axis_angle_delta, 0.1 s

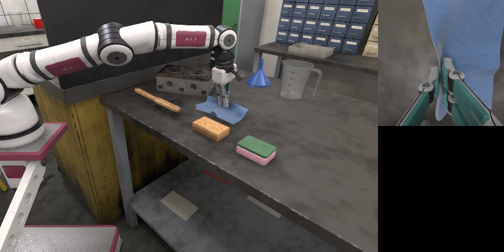R 453 -743 892, 10 -11 -99, -66 74 -15, 2. Camera -402 -585 1281, 86 -2 -50, -2 -100 1

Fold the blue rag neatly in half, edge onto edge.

position: 0.0 -0.1 1.4; rotation: -0.30 -0.95 0.09 2.7; gripper: 0.5
